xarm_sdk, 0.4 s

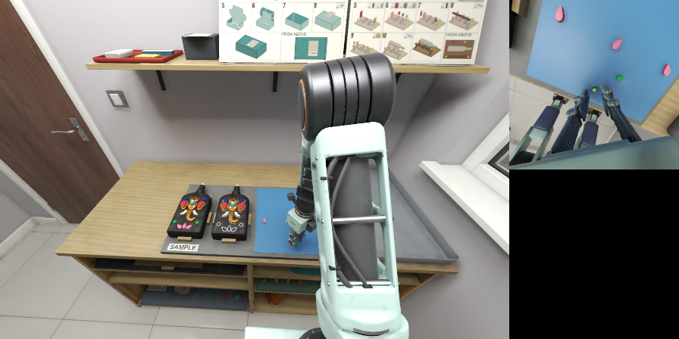R 397 -1 61, 0 1 -100, 65 -76 -1, 27. Base. Camera 5 139 734, 77 4 -64, 5 -100 0
arm.set_servo_cartesian([396.6, -1.3, 60.7, -179.7, -0.3, 40.2])
arm.set_gripper_position(166)
base.move(0.0, 0.0, 0.0)

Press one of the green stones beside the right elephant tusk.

arm.set_servo_cartesian([397.7, -1.3, 51.7, -179.7, -0.3, 40.2])
